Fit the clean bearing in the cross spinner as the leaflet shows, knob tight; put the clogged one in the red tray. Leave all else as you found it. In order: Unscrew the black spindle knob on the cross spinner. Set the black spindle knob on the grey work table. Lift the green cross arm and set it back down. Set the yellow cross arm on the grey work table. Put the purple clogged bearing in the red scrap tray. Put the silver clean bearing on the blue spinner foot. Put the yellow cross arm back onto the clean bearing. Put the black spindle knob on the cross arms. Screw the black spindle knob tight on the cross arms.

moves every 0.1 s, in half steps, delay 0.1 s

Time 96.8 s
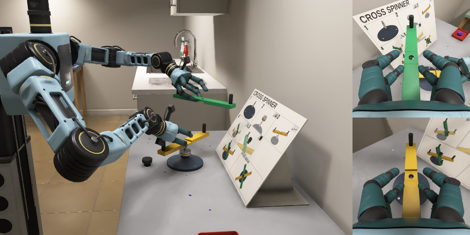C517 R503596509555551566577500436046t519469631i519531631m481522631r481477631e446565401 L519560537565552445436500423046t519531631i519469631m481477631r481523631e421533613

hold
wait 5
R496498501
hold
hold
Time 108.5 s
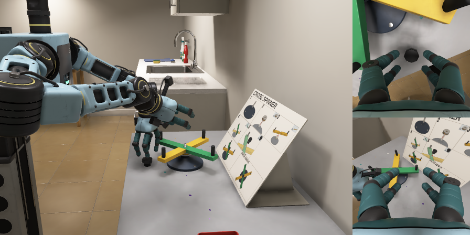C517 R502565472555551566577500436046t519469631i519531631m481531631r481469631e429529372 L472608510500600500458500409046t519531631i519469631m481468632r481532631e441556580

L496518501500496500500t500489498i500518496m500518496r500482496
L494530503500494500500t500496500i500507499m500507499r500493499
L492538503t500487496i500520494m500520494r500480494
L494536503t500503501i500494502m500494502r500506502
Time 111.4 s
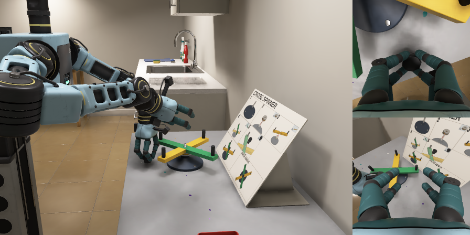C517 R502565471555551566577500436046t519469631i519531631m481531631r481469631e429529372 L471614510500600500460500408008t520515629i519490628m481486629r481509628e441557580

L564430509500464500500
L573438510500460500500
L579444509500458500500i501523486m501532480r501477486
L583452510500456500500i501523487m501531481r501477487e529466469
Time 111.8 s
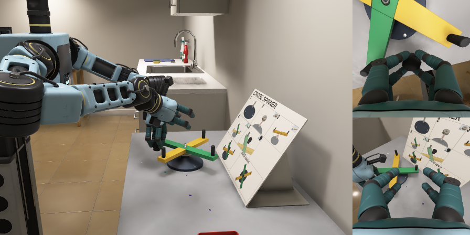C517 R502565471555551566577500436046t519469631i519531631m481531631r481469631e429529372 L482601511500600500478500402008t521514629i519490628m481486629r481509628e444553578

L587460512500456498500
L589468511500456498500t497481491i501523487m501531481r501477487
L587476512500458498500i501523487m501531481r501477487
L571490510500468498500i501524487m501531481r501477487
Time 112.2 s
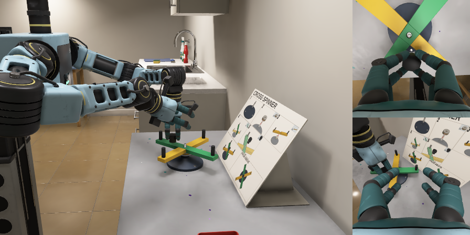C517 R502565471555551566577500436046t519469631i519531631m481531631r481469631e429529372 L495594513499600500501500400009t521514629i519489628m481486629r481510628e449547572

L546506508502480498500i501524487m501531481r501477487
L521518505i502524486m501531481r502477487
L507520503i502524486m502531481r502477487
L500516502i502524486m502530481r502476487
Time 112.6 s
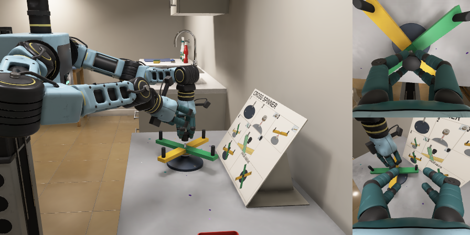C517 R502565471555551566577500436046t519469631i519531631m481531631r481469631e429529372 L507594514499600500519501402010t520514629i519489629m481486629r481511629e451545566

L498508502i502524486m502530481r502476486
Li502525486m502530481r502476486
L496500503500500498500i502525485m502530481r502476486
Li502525485m502530481r502475486
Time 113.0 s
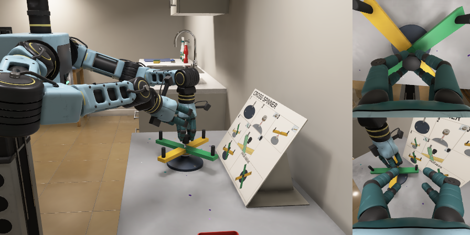C517 R502565471555551566577500436046t519469631i519531631m481531631r481469631e429529372 L507596514499600501519501402010t520514629i519488629m481486629r481512629e451546566

Li502526485m502530481r502475486
Li502526485m502530481r502475486
Li502527485m502530481r502474486
Li502527485m502530481r502474485
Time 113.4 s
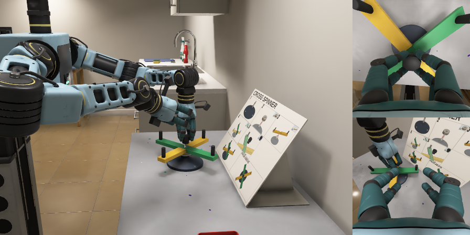C517 R502565471555551566577500436046t519469631i519531631m481531631r481469631e429529372 L507596514500600501519500402011t521514629i519487629m481487629r481512629e451546566

Li502527485m502530481r502474485
Li502527485m502530481r502474485
L496500501i503527485m502529481r503473485
L496502501i503527485m503529482r503473485
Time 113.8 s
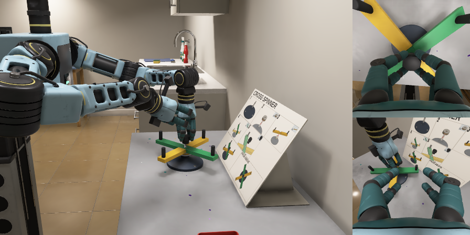C517 R502565471555551566577500436046t519469631i519531631m481531631r481469631e429529372 L507596514500600501519501402011t521514629i519487629m481487629r481513629e451546566

L496504503i503527485m503529482r503473485
L496506503i503527485m503529482r503473485
L496508503i503527485m503529482r503473485
L498508502t496482491i503528485m503529482r503473485
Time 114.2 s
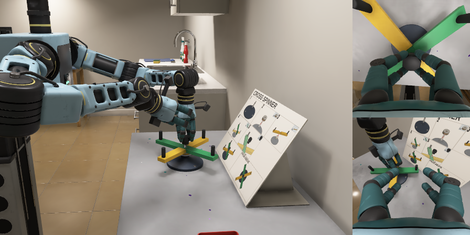C517 R502565471555551566577500436046t519469631i519531631m481531631r481469631e429529372 L507596514500600501519501402011t521514629i519486629m481487629r481513629e451547566

L498508502i503528485m503529482r503472485
L498508500i503528485m503529482r503472485
L498508500i503528485m503529482r503472485
Lt496483491i503528484m503529482r503472485
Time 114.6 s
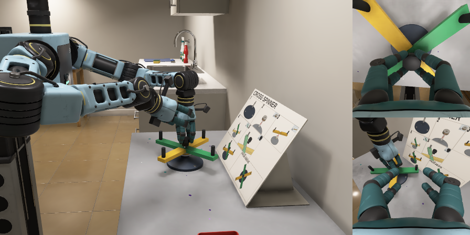C517 R502565471555551566577500436046t519469631i519531631m481531631r481469631e429529372 L507598514500600501519501402011t521513629i519486629m481487629r481514629e451547566

Li503528484m503528482r504473485
Li504528485m503528483r504473486
Li504528485m504528483r504473486
Li504528484m504529482r504473485
L498502502498508500500i504528484m504529482r504473485
L498502502498544500500i504528484m504529482r504473485
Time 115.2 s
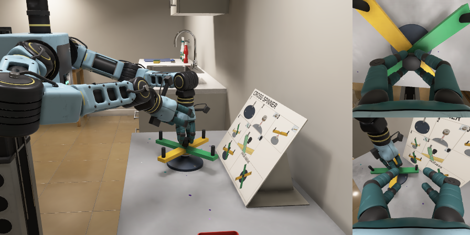C517 R502565472555551566577500436046t519469631i519531631m481531631r481469631e429529372 L507598514500600500519500402012t521513629i519485629m481487629r481514629e451547566

L498502500500586500500i504529484m504529482r504472485e505486503
L498502500500616500500t496482491i504529484m504529481r504471484
L498502500500630500500i504529484m504529481r504471484
L498502500500634500500i504529484m504529481r504471484
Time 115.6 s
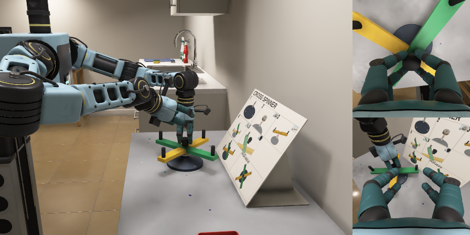C517 R502565472555551566577500436046t519469631i519531631m481531631r481469631e429529372 L507598514500600500480500402012t521513629i519485629m481487629r481514629e451546567

L498502500500634500500i504529484m504529481r504471484
L498502500500634500500i504529484m504529481r505471484e505484503
L498502500500634500500i505529484m504529481r505472484
L498502500500636500500i505529484m505529481r505472484
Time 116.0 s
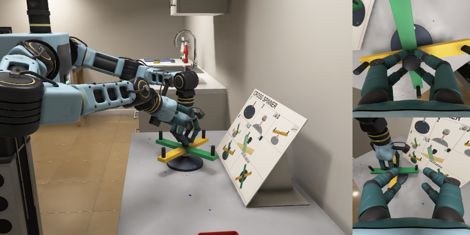C517 R502565472555551566577500436046t519469631i519531631m481531631r481469631e429529372 L507598514500600500417500444012t521513629i519485629m481487629r481514629e452543568

L496502501500636502500t496483491i505529484m505529481r505472484
L496502501500636502500i505529484m505529482r505472485
L496502501500634502500i505529484m505529481r505472484e502486502
L496502501500634500500i505529484m505529481r505472484
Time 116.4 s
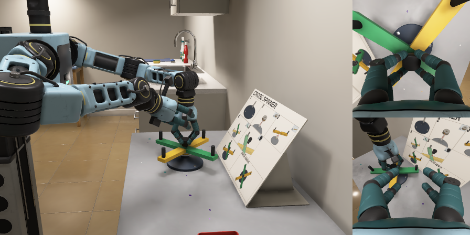C517 R502565471555551566577500436046t519469631i519531631m481531631r481469631e429529372 L507598514500600500402500519012t521513629i519485629m481487629r481514629e452541568

L496502501500634500500i505529484m505529481r505472484
L496502501500636500500i505529484m505529481r505471484
L496502501500636502500i505529483m505529481r505471484
L496502503500636500500i505529483m505529481r505471484e504488499
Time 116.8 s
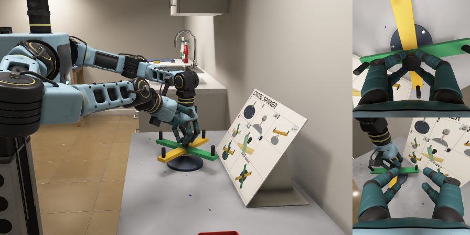C517 R502565471555551566577500436046t519469631i519531631m481531631r481469631e429529372 L507598514500600500444500583012t521513629i519485629m481487629r481514629e453539569

L496502503500634500500i505529483m505529481r506471484
L496502503500634500500i506529484m505529481r506471484
L496502503500634500500i506530484m505530481r506471484
L496502503500634500500i506530484m506530481r506471484
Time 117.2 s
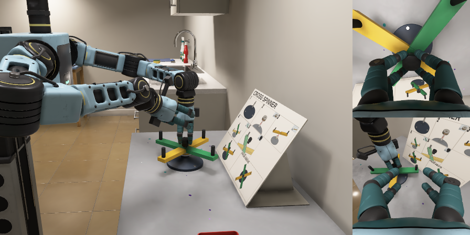C517 R502565471555551566577500436046t519469631i519531631m481531631r481469631e429529372 L507599514500600500519500598012t521513629i519485629m481487629r481514629e453538569

L496502503500636500500t495482491i506530484m506530481r506471484e504488497
L497502505502636500500i506530484m506530481r506471484
L497502505502636500500i506530484m506530481r506471484
L497502505500634500500i506529484m506530481r506471484
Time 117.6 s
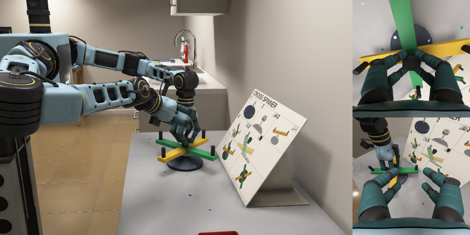C517 R502565471555551566577500436046t519469631i519531631m481531631r481469631e429529372 L507599514500600500577500564012t521513629i519485629m481487629r481514629e453536569

L499502504500634500500t496483491i506529484m506529481r506472484
L499502504500634500500i506529484m506529481r506472485
L499502504500628500500i506529484m506529481r506472485e504490497
L499502504500592500500i506529484m506529481r507472485
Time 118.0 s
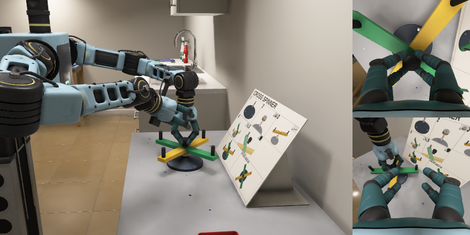C517 R502565471555551566577500436046t519469631i519531631m481531631r481469631e429529372 L507599514500600500598500481012t521513629i519485629m481487629r481514629e454535569

Li507529484m506529481r507472484
Li507529484m506529481r507472484
Li507529484m507529481r507472484
Li507529484m507529481r507472484
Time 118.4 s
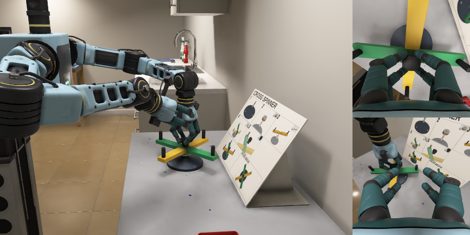C517 R502565471555551566577500436046t519469631i519531631m481531631r481469631e429529372 L506599514500600500583500445012t521513629i519485629m481487629r481514629e454534569

Li507529484m507529481r507472484
Lt499491496i503516493m503516492r503485493
L498502502t500499500i500499500m500501500r500500501
Lt500502500i500498500m500498500r500502500
Lt499505500i500496500m500496500r500504500
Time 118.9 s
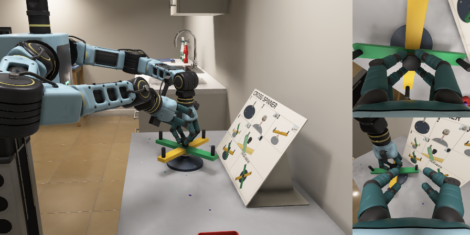C517 R502565471555551566577500436046t519469631i519531631m481531631r481469631e429529372 L506599514500600500583500444014t522514629i519484629m481486630r481515629e454534569

L498500502t499509501i500493501m500490500r500508501
Lt499511502i500490502m500488501r500511502
L496498503500476500500t498511502i500488502m500486501r500511502
L496498503500434500500t498505501i500493502m500492501r500506501
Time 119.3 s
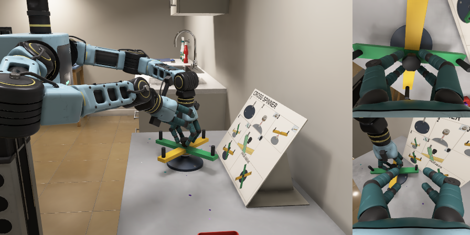C517 R502565471555551566577500436046t519469631i519531631m481531631r481469631e429529372 L507599514500600500583500444027t521522630i519478630m481480630r481521630e454534569

L496496501500398500500t498501501i500499501m500498501r500501501
L496496501500378500500t499498500r500499500
L498498500500372500500e499504496
L498498500500370500500
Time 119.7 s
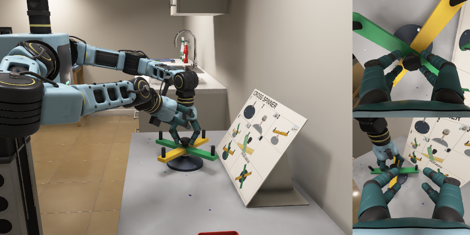C517 R502565471555551566577500436046t519469631i519531631m481531631r481469631e429529372 L506598514500600500600500499036t519526631i519473631m481473631r481526631e454535569

L498498500500368500500i500501500m500501500
L498500500500368500500
L496500503500368500500
L496500503500368500500e500506498
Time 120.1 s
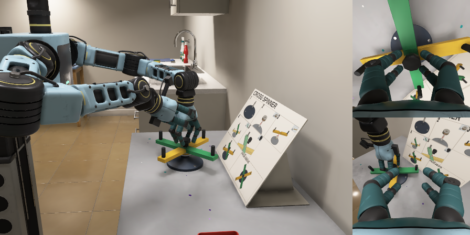C517 R502565471555551566577500436046t519469631i519531631m481531631r481469631e429529372 L506598514500600500572500569035t519525631i519474631m481474631r481526631e453536569

L498498502500368498500
L498498502500370498500
L498498500500370500500
L496500501500370500500
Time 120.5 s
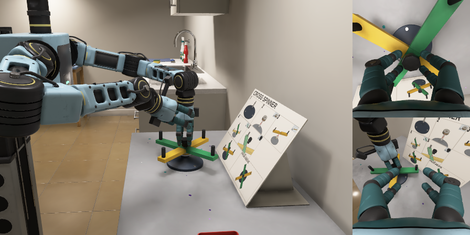C517 R502565471555551566577500436046t519469631i519531631m481531631r481469631e429529372 L507598514500600500504500600035t519525631i519474631m481474631r481526631e453537569

L496500501500368500500e499506496
L498500502500368500500
L498498502500368500500
L498498502500370498500
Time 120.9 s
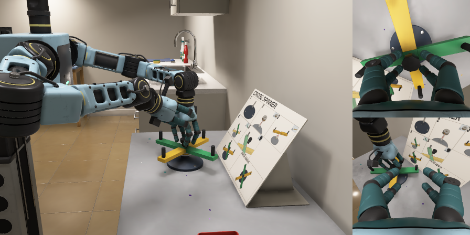C517 R502565471555551566577500436046t519469631i519531631m481531631r481469631e429529372 L506598514500600500433499574035t519525631i519474631m481474631r481526631e453539569

L496500503500370498500
L496500503500370498500e498510498
L496500503500368500500
L498498502500368500500
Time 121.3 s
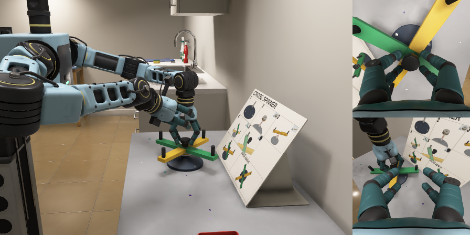C517 R502565471555551566577500436046t519469631i519531631m481531631r481469631e429529372 L506598514500600500400500506035t519525631i519474631m481474631r481526631e452541568

L498498500500368498500
L498498500500368498500e497510496
L498500500500370498500
L496500501500370500500
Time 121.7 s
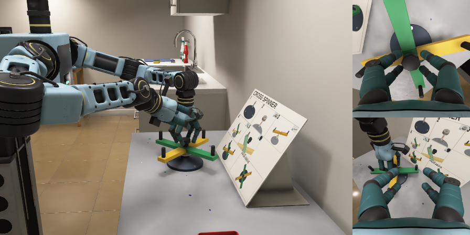C517 R502565471555551566577500436046t519469631i519531631m481531631r481469631e429529372 L507598514500600500425500434035t519525631i519474631m481474631r481526631e452543568

L496500503500392500500
L496498503500432500500
hold
hold
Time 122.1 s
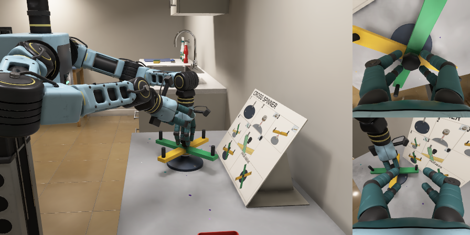C517 R502565471555551566577500436046t519469631i519531631m481531631r481469631e429529372 L506598514499600500472500404035t519525631i519474631m481474631r481526631e451545567

hold
hold
Lt500495500i500505500m500505500r500495500
hold
Lt500495500i500505500m500505500
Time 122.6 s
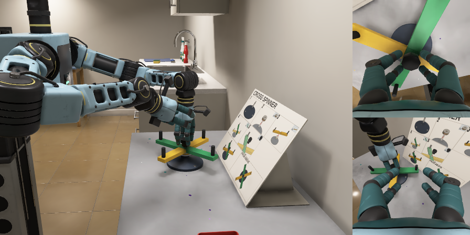C517 R502565471555551566577500436046t519469631i519531631m481531631r481469631e429529372 L506598514500600500473500404031t519523631i519476631m481476631r481524631e451545567

Lt500495500i500505500m500505500r500495500
Lt500495500i500505500m500505500r500496500
L498500500500510500500t499500500i500501500r500496500
L498500500500546500500t500493497i500512496m500510496r500491497
